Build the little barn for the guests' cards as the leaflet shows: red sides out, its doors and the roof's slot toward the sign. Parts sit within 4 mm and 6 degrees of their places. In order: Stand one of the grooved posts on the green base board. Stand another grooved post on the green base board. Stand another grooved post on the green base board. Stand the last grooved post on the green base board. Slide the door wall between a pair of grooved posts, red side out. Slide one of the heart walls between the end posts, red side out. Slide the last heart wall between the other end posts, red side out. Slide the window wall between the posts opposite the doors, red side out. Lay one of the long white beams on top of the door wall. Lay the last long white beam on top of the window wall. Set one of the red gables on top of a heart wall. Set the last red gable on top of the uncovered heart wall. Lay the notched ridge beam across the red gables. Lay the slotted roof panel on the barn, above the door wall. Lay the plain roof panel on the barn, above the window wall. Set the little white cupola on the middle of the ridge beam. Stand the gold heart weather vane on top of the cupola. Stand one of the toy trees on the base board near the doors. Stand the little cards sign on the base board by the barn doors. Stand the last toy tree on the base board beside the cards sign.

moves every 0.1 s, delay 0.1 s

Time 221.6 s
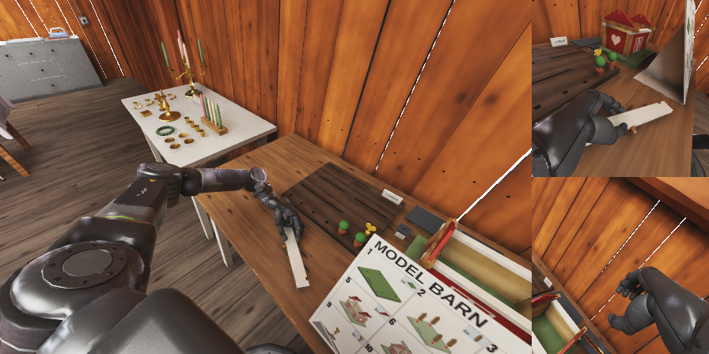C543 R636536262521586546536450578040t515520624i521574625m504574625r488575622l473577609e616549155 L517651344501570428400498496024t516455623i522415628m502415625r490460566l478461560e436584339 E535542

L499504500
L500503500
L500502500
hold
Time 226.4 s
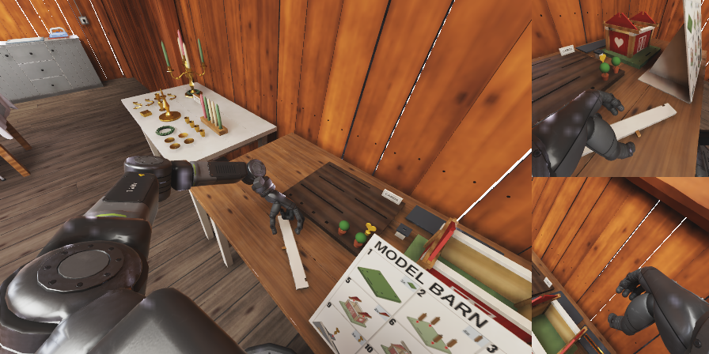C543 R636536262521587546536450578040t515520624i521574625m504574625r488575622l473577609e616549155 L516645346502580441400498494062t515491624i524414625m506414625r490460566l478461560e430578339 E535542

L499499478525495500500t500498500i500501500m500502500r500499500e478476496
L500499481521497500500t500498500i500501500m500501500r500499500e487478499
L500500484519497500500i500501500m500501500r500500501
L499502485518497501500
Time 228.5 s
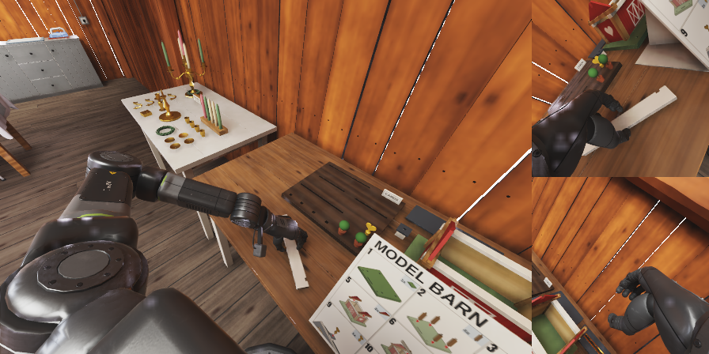C543 R636535262521586546536450578040t515520624i521574625m504574625r488575622l473577609e617549156 L516648334504600500401504483041t517463624i520413627m504400626r490460566l478461560e417573335 E535542

Li500498500
hold
Li500498500
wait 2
L500502500i500499500
L500503500i500499500
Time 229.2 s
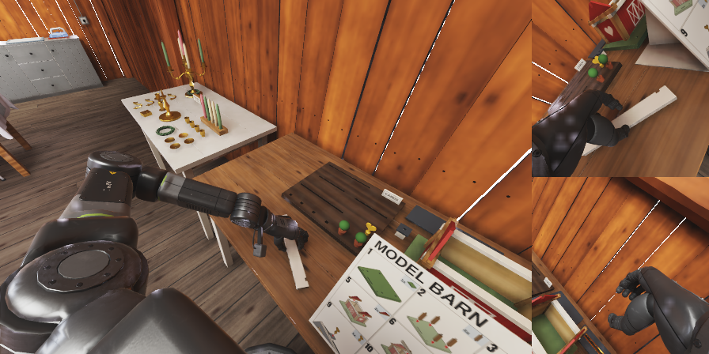C543 R636535262521586546536450578040t515520624i521574625m504574625r488575622l473577609e617549156 L516648334504600500401504483042t518460624i521409627m504396626r490460566l478461560e417573335 E535542

L499505500
L499505501i500499500
L499505501i500499500
L500505501i500499500
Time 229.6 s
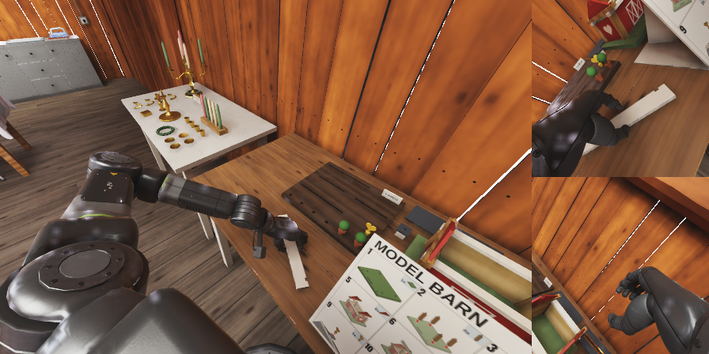C543 R636535262521586546536450578040t515520624i521574625m504574625r488575622l473577609e617549156 L516650333504600500401504483042t518460624i521408627m504396626r490460566l478461560e418574335 E535542

L500505500i500499500
L500505500i500499500
L500505500i500499500
L500505500i500499500
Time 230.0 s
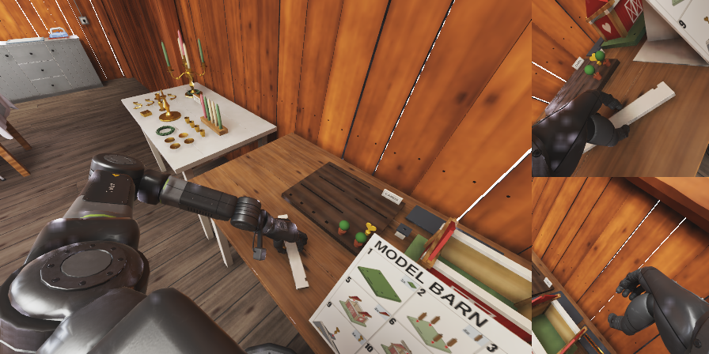C543 R636535262521586546536450578040t515520624i521574625m504574625r488575622l473577609e617549156 L516652333504600500401504484043t518460624i521407627m504396626r490460566l478461560e418575335 E535542

L500505500i500499500
L500505501
L500504501
L500502501i500499500
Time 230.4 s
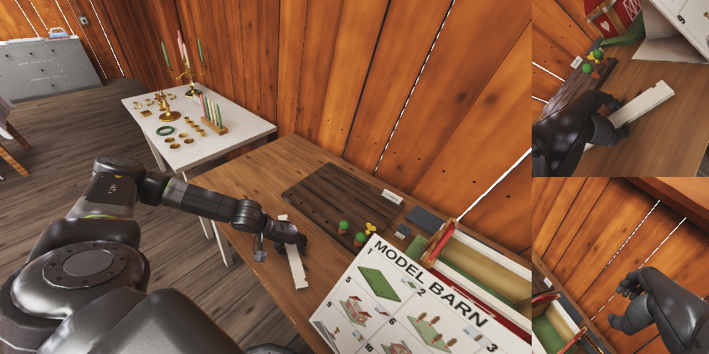C543 R636535262521586546536450578040t515520624i521574625m504574625r488575622l473577609e617549156 L516654333504600500401504483044t518460624i521405626m504396626r490460566l478461560e419576335 E535542

hold
Lt500497499
Lt499496498i500498500
Lt499496498
Lt500499500i500498500
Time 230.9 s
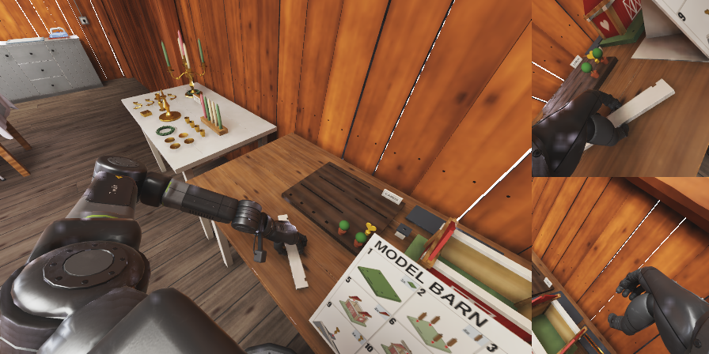C543 R636535262521586546536450578040t515520624i521574625m504574625r488575622l473577609e617549156 L516655334504600500401504483042t517457622i521403626m504396626r490460566l478461560e419576335 E535542

Lt501502501i500497499
Li500496499
Lt502496499i501497499m500509501
Li501509502
Li501509502m500509501
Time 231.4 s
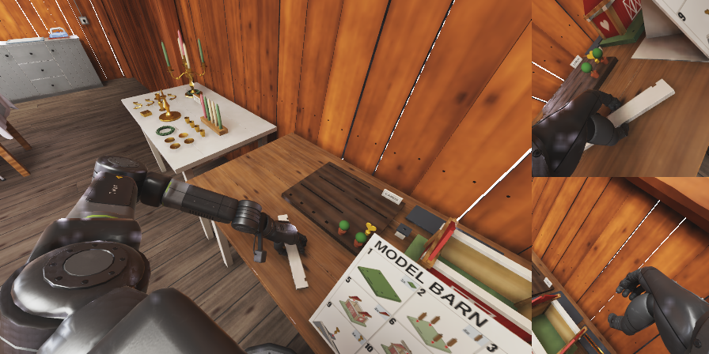C543 R636535262521586546536450578040t515520624i521574625m504574625r488575622l473577609e617549156 L516655333504600500401504483041t519456622i521399626m504400626r490460566l478461560e419576335 E535542

Lt500497499i500509502m500509500
Lt500497498i500506501m499509500
Li500506501m499509500
Lt499496498m499509499
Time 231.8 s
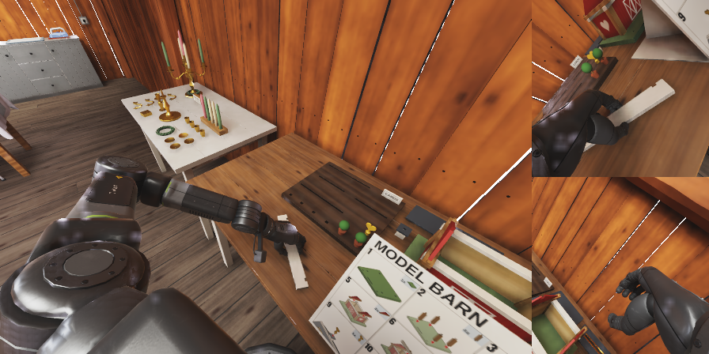C543 R636535262521586546536450578040t515520624i521574625m504574625r488575622l473577609e617549156 L516655333504600500401504484032t519455622i522407628m504408627r490460566l478461560e419576335 E535542

Lt498493497m499509499
Lt498489495
Lt498486495m500507500
hold
hold
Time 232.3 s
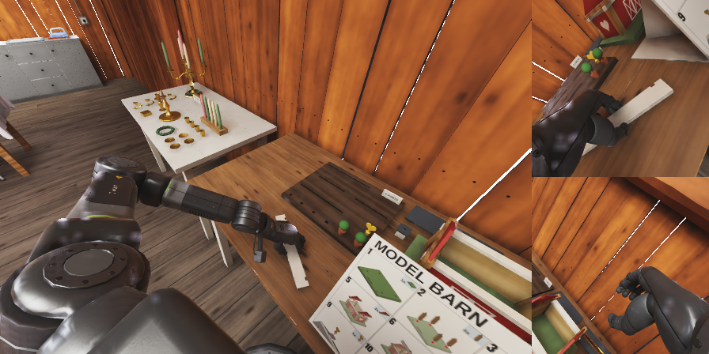C543 R636535262521586546536450578040t515520624i521574625m504574625r488575622l473577609e617549156 L516655333504600500401504483031t518455622i522408628m502410626r490460566l478461560e419576335 E535542

hold
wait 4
L500496500
L500491501
L500481502500499501500
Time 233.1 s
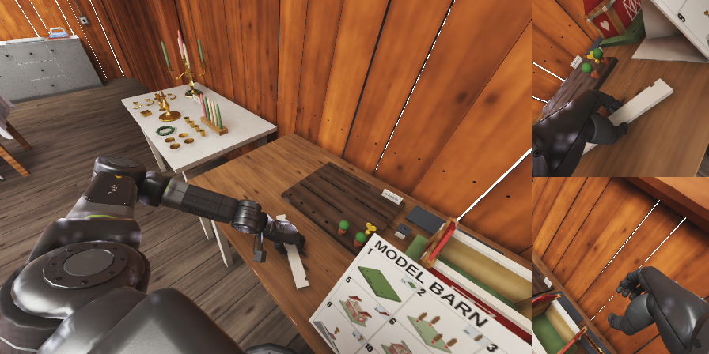C543 R636535262521586546536450578040t515520624i521574625m504574625r488575622l473577609e617549156 L516653333504600500401504483031t517454622i522408628m502409627r490460566l478461560e418576335 E535542

L498472503500496503500
L497462504498492507500
L496455508497487512500
L494450511495482516500
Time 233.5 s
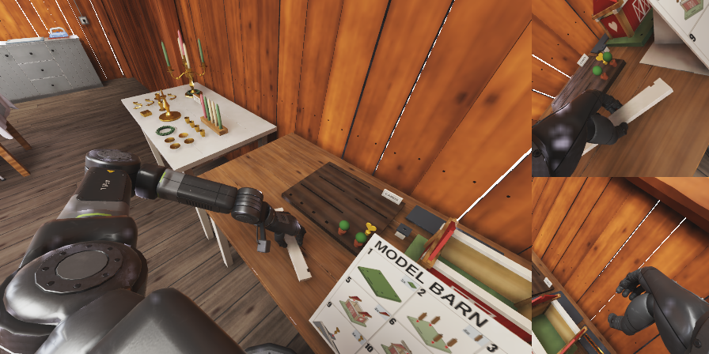C543 R636535262521586546536450578040t515520624i521574625m504574625r488575622l473577609e617549156 L515642335497600499403497476031t517454622i522408628m502409627r490460566l478461560e417572335 E535542

L493447513493479518500
L492445514492478518500
L491445515491478518500e520477513
L490446515489477517500e521476512
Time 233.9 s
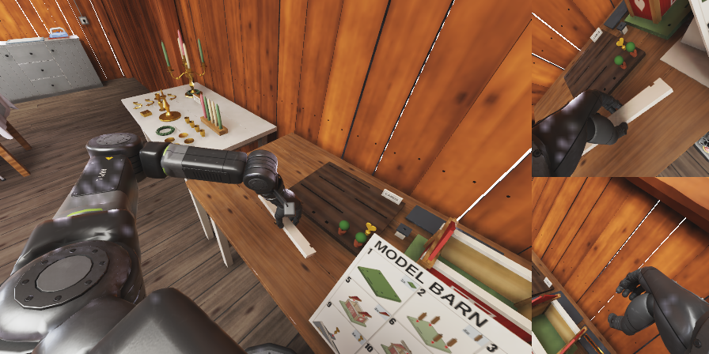C543 R636536262521586546536450578040t515520624i521574625m504574625r488575622l473577609e617549156 L511621339476596486417473452031t517454622i522408628m502409627r490460566l478461560e422565339 E535542

L491446515488477516500e521475511
L491448515487479515500
L491452514487481513500
L493463510490485509500
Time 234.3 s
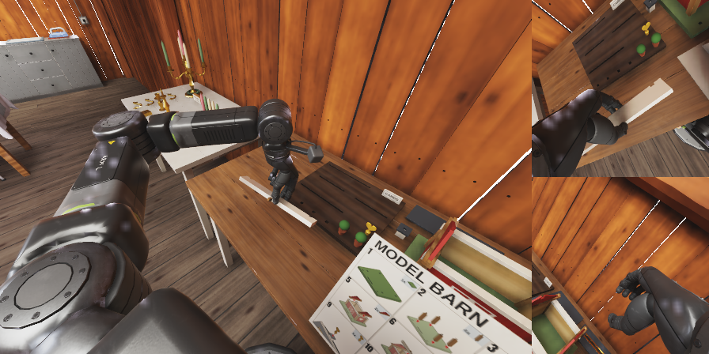C543 R636535262521586546537450578040t515520624i521574625m504574625r488575622l473577609e617549156 L507600344465586462442448437031t517454622i522407628m502409627r490460566l478461560e430555343 E535542

L495475507493489506500
L497487504
hold
hold
